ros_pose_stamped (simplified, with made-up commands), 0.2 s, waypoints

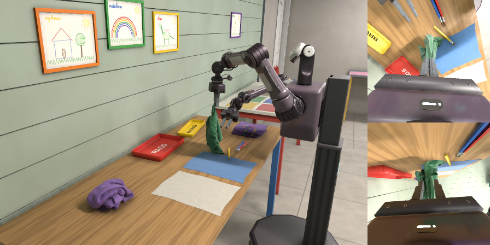R 494 -13 892, 0 88 -48, -100 0 0, 26. L 493 123 1064, -1 1 -100, -82 58 1, 2. Base. Camera -196 1641 1486, 49 -82 -31, -86 -51 0
right_pose: {position: {x: 0.4937, y: -0.0130, z: 0.8924}, orientation: {x: -0.606, y: 0.610, z: 0.361, w: 0.361}}
right_gripper: {position: 0.0257}
left_pose: {position: {x: 0.4933, y: 0.1229, z: 1.0637}, orientation: {x: 0.461, y: -0.888, z: -0.005, w: 0.000}}
left_gripper: {position: 0.0018}
base: {forward: 0.0000, left: 0.0000, turn_left: 0.000}

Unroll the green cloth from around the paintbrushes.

right_pose: {position: {x: 0.4915, y: 0.0027, z: 0.8885}, orientation: {x: -0.608, y: 0.610, z: 0.358, w: 0.359}}
right_gripper: {position: 0.0357}
left_pose: {position: {x: 0.4934, y: 0.1230, z: 1.0637}, orientation: {x: 0.460, y: -0.888, z: -0.005, w: 0.000}}
left_gripper: {position: 0.0000}
base: {forward: 0.0001, left: 0.0001, turn_left: 0.000}
